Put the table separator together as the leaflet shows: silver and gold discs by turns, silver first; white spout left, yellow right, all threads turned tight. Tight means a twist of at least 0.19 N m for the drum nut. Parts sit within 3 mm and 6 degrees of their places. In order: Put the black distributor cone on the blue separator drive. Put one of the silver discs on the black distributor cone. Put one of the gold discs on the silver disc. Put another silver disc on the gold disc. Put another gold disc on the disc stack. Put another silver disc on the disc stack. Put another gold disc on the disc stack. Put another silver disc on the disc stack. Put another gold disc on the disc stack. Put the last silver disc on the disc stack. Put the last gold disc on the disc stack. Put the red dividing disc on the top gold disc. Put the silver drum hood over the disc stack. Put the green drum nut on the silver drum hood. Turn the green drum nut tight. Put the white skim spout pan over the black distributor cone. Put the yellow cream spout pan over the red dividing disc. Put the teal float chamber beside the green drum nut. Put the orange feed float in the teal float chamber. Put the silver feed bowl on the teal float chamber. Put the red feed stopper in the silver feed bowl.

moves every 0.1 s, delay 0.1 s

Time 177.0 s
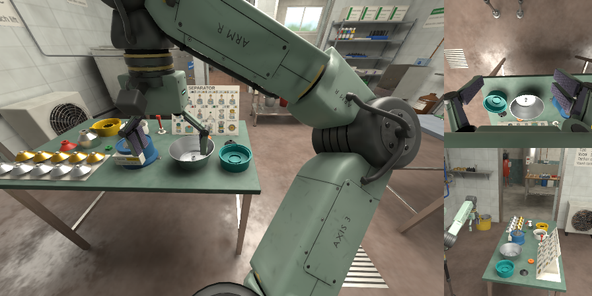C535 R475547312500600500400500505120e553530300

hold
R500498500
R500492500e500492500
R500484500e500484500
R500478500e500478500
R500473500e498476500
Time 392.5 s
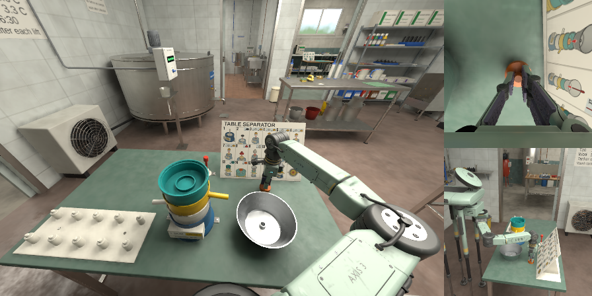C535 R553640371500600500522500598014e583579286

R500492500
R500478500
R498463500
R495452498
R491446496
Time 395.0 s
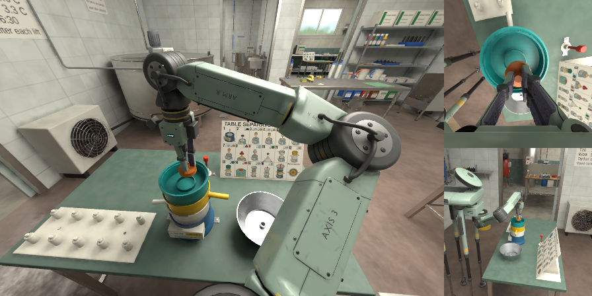C536 R471576332501600500522500598014e554538305

R497509499
hold
hold
R500504500
R500510500
R500515500
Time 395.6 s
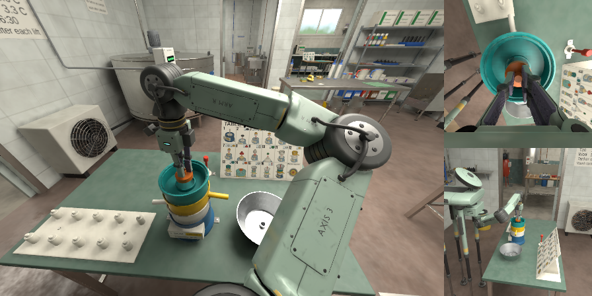C535 R470580332500600500522500598014e555540306

R500516500
R500515500
R500512500
R500507500
hold
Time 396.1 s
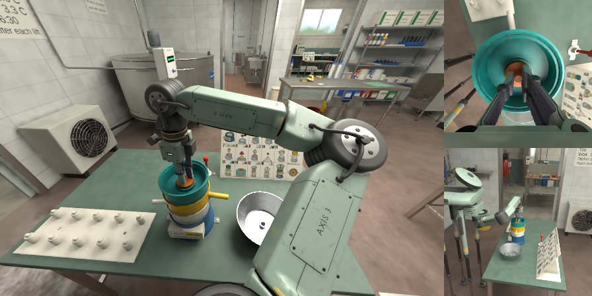C535 R470587332500600500522500598014e556543307

hold
R500500500500501500522
hold
R500500500500500500500
hold
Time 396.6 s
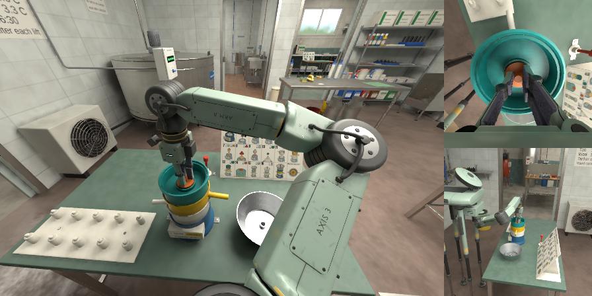C535 R470587332500600500523500597025e556543307

hold
hold
R500493500
R501480500
R509470499
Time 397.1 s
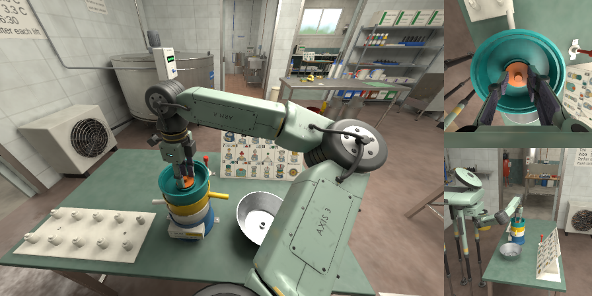C536 R470585332500600500522500597036e555541306

R524467497
R539474495
R549486494
R553499494
R554507494
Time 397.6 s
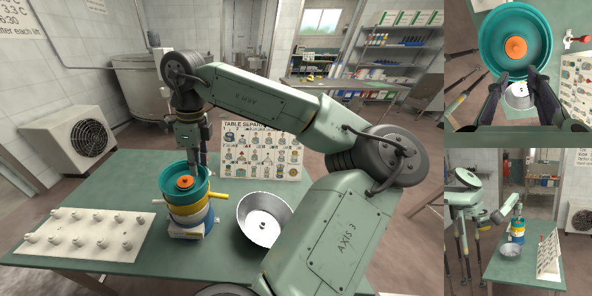C535 R488573330499600500522500597036e568544295

R554512493e532512457
R553514493e529508452
R553517493e525506449
R551522494e521505448
R547527494e516506451
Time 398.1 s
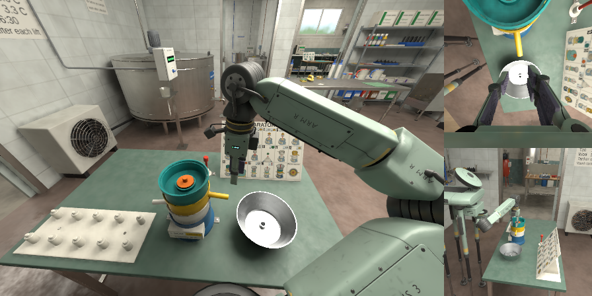C535 R516580327499600500522500597036e583550270

R543531494e512507455
R539538495e510510460
R533544496e510518470
R524547497
R517549498
